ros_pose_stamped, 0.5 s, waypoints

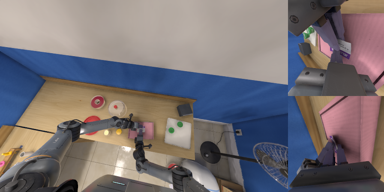R 277 51 94, 79 10 -61, -61 -8 -79, 13. L 320 56 88, 9 -64 -76, -4 76 -64, 0. Base. Head 10 66. Camera 219 10 1047, 40 7 -91, 18 -98 0
right_pose: {position: {x: 0.2770, y: 0.0505, z: 0.0942}, orientation: {x: -0.674, y: 0.592, z: -0.293, w: 0.330}}
right_gripper: {position: 0.0127}
left_pose: {position: {x: 0.3203, y: 0.0556, z: 0.0882}, orientation: {x: -0.031, y: 0.939, z: -0.342, w: 0.034}}
left_gripper: {position: 0.0000}
base: {forward: 0.0000, left: 0.0000, turn_left: 0.000}
head: {pan: 0.176, tilt: 1.151}

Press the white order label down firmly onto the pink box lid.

right_pose: {position: {x: 0.2476, y: 0.0365, z: 0.1184}, orientation: {x: -0.676, y: 0.592, z: -0.291, w: 0.328}}
right_gripper: {position: 0.0273}
left_pose: {position: {x: 0.3213, y: 0.0552, z: 0.0903}, orientation: {x: -0.032, y: 0.939, z: -0.339, w: 0.037}}
base: {forward: -0.0001, left: -0.0001, turn_left: 0.000}
head: {pan: 0.177, tilt: 1.151}
